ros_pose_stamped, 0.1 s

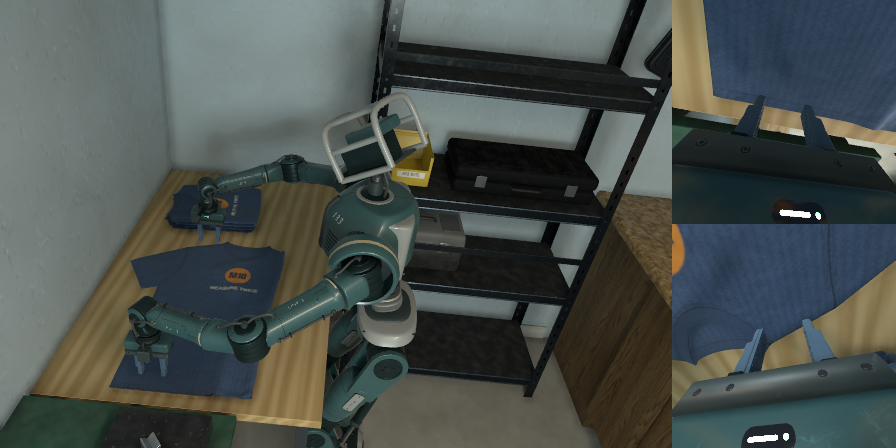R 564 -317 853, -1 0 -100, 100 -1 -1, 50. L 570 298 856, 0 0 -100, -100 1 0, 50. Base. Camera 148 1272 2025, -2 -83 -55, -99 -4 9
right_pose: {position: {x: 0.5637, y: -0.3169, z: 0.8535}, orientation: {x: -0.712, y: -0.702, z: 0.001, w: 0.003}}
right_gripper: {position: 0.0498}
left_pose: {position: {x: 0.5698, y: 0.2980, z: 0.8564}, orientation: {x: 0.705, y: -0.709, z: -0.001, w: 0.002}}
left_gripper: {position: 0.0498}
base: {forward: 0.0000, left: 0.0000, turn_left: 0.000}

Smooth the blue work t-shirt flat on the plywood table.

right_pose: {position: {x: 0.5682, y: -0.3172, z: 0.8318}, orientation: {x: -0.712, y: -0.703, z: 0.000, w: 0.001}}
left_pose: {position: {x: 0.5749, y: 0.2989, z: 0.8357}, orientation: {x: 0.705, y: -0.709, z: 0.000, w: -0.001}}
base: {forward: 0.0001, left: -0.0001, turn_left: 0.000}
